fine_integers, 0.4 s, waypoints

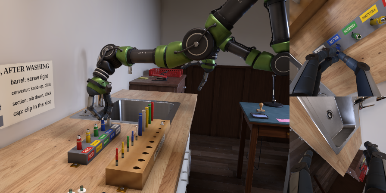R 393 -339 201, 67 -27 -70, 64 -27 72, 126, tips 0 -75 146, 12 74 147, -12 74 147. L 681 178 94, -9 0 -100, 63 77 -6, 0, tips 0 8 145, 12 -10 147, -12 -3 144. Base. Camera 260 1032 365, 27 -94 -20, -96 -28 2
39259,-33854,20097,20076,13480,5747,12610,0,-7486,14559,1151,7368,14672,-1152,7368,14672,68056,17784,9363,-10321,-28770,516,0,0,830,14479,1152,-1039,14677,-1151,-263,14401,0,0,0

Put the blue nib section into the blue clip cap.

39309,-33831,20050,20106,13492,5726,12610,0,-7483,14560,1152,7360,14675,-1152,7360,14675,68056,17784,8163,-10323,-28791,507,25,0,273,14227,1151,-28,14291,-1152,-173,14357,-34,56,1
